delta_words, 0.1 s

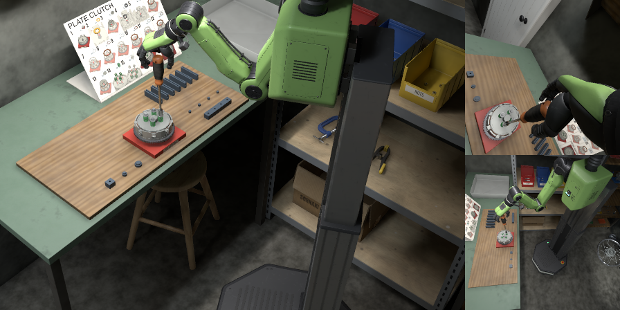R -185 1155 1609, 3 98 20, -99 0 14, 53, tips 14 13 124, 23 81 125, 6 80 125, -10 40 66. Base. Camera 2317, 3 69 73, 100 -4 0

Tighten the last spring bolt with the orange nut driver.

R down 1 near 1 tipaway 5 ccw 8t500499500m500500500r500500500 B500500500
